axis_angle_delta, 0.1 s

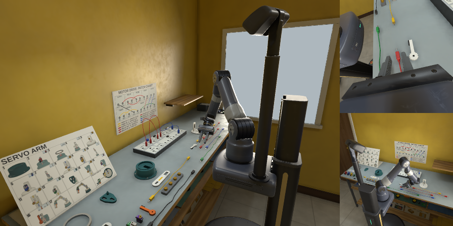R 334 -150 41, -1 79 -61, 100 1 0, 30. Base. Camera -106 1036 606, 49 -83 -27, -87 -50 -3

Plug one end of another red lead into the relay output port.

position: 0.2 1.0 -1.3
base: 0.0 0.0 0.0
